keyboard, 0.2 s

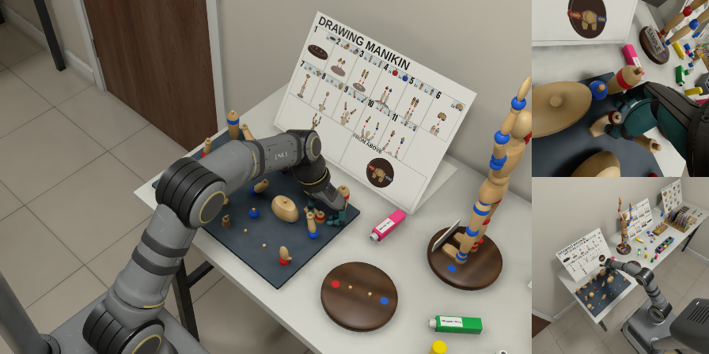R 114 1057 806, -25 96 11, 89 27 -36, 33, tips 13 17 104, 20 61 105, 5 62 105. Base. Camera 1885, -1 76 65, 100 1 0

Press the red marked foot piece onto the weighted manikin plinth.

> x8 thumb 0 6 0 index 0 -5 0 middle 0 -5 0
